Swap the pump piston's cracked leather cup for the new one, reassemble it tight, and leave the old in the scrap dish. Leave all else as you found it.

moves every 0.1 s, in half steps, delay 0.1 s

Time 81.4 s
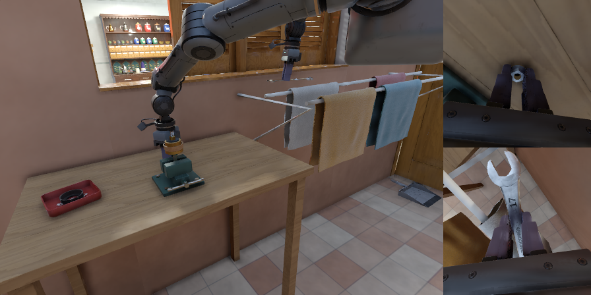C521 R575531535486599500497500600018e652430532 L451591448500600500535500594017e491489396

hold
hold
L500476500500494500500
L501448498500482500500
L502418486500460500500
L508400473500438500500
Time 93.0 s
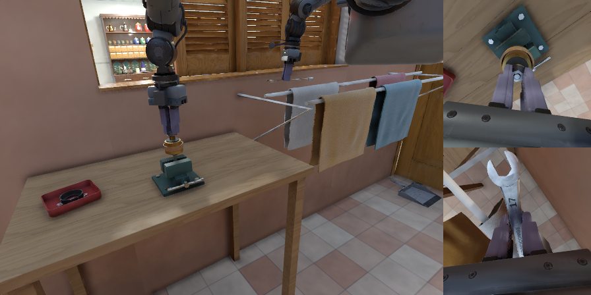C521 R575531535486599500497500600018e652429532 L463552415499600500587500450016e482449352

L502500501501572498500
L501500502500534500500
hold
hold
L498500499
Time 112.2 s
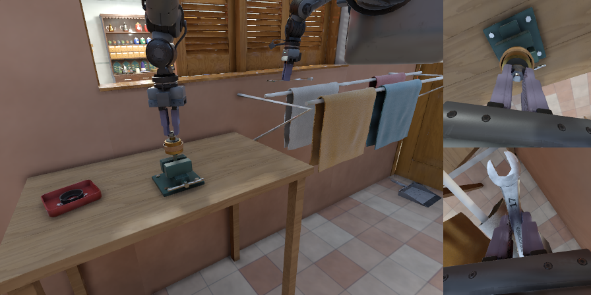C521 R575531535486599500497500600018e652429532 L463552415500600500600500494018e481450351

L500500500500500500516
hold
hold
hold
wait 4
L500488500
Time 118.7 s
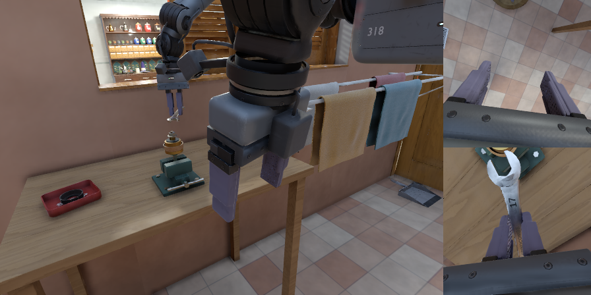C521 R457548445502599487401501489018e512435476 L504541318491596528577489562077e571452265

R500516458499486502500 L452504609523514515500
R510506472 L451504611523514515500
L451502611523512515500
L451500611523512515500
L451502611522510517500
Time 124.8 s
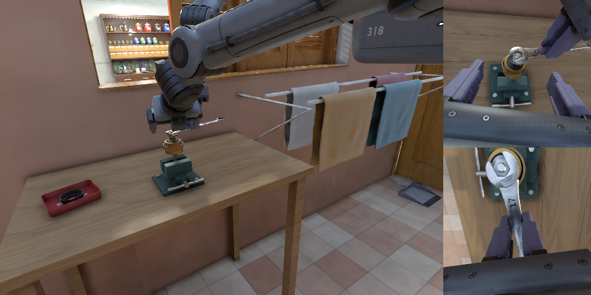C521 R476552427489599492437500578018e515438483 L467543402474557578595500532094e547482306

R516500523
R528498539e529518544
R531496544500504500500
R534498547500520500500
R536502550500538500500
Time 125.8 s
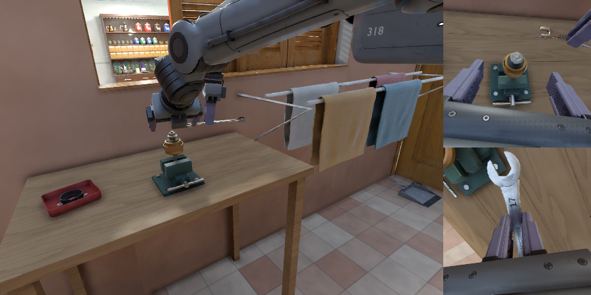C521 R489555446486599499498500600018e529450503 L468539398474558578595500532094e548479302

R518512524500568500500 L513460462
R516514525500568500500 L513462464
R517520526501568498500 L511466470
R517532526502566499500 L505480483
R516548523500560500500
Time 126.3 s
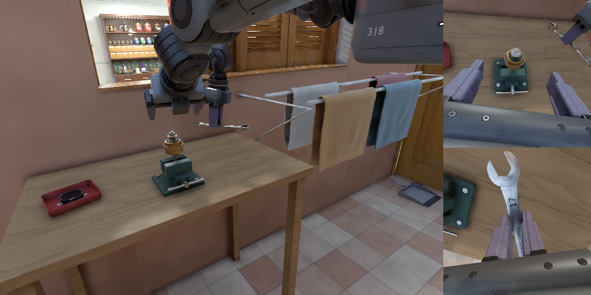C521 R494561453489599508559500581018e529454504 L471530390474558578595500532094e551474292

R511568518500544500500 L500500500
R507584510500528500500
R503588503500512500500
R501582498
R501568498
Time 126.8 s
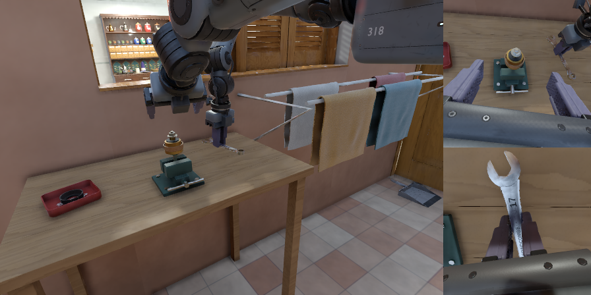C521 R496583455492599511576499565018e518459495 L471530389474558578595500532094e551474292

R500550500e471510471
R500534500e475502472
R500524500500502500524e478500475
R500512500e491500489
Re499500498
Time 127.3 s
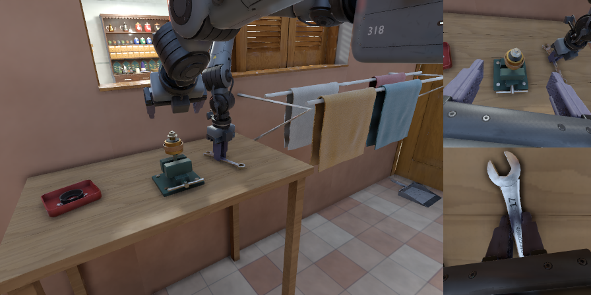C521 R496592455491599511577500564018e512460488 L471530389474558578595500532094e551474292

R501500502
hold
hold
hold
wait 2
R501474498
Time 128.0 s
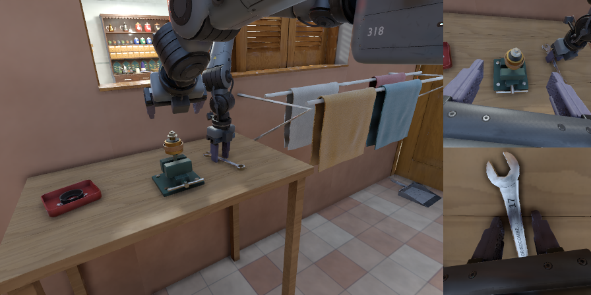C521 R496592456492599511577500564042e512460488 L471530390474558578595500532094e551474292

R503444497500500500540
R507418492500500500540
R513400485500500500540
R516390480500500500540
R518392480500500500540e539448517
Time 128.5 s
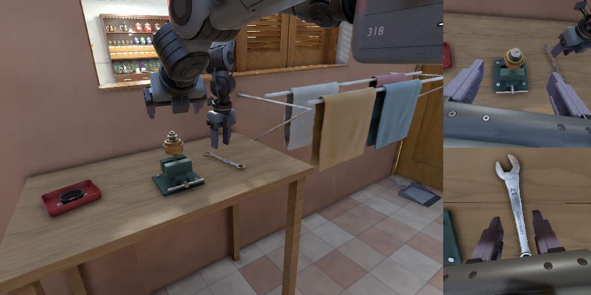C521 R498572453491599510577500564059e523451498 L471530390474557578595500532094e551474292

R515412486501500498528e527452506
R511438491
R507468496
R502490499
hold
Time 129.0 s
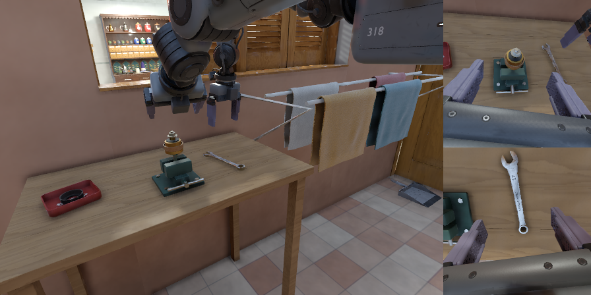C521 R501555450491599510577500564094e527443499 L471530390474557578595500532094e551474292

hold
hold
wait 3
R501500498
hold
hold
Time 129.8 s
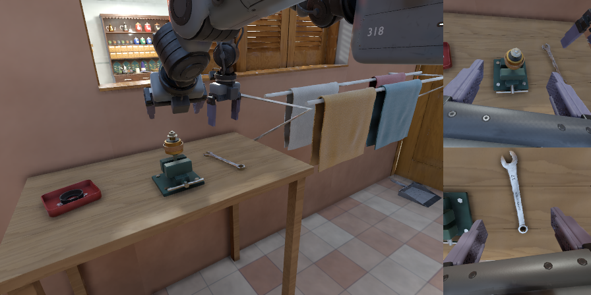C521 R501555450492599510577500564094e527443499 L471530390474558578595500532094e551474292

hold
hold
hold
hold
hold
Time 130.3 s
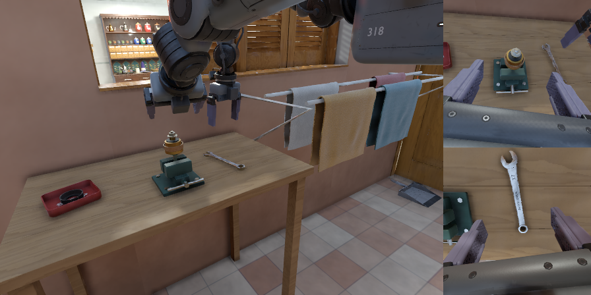C521 R501555450492599510577500564094e527443499 L471530390474558578595500532094e551474292

hold
hold
hold
hold
hold
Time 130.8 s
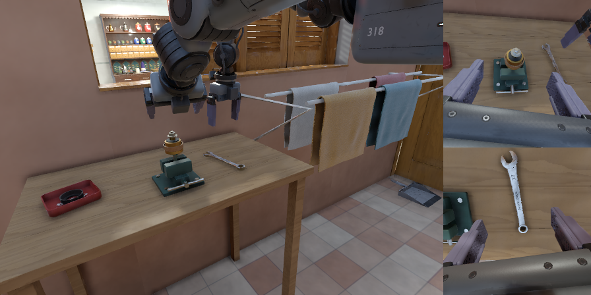C521 R501555450492599510577500564094e527443499 L471530390474558578595500532094e551474292

done
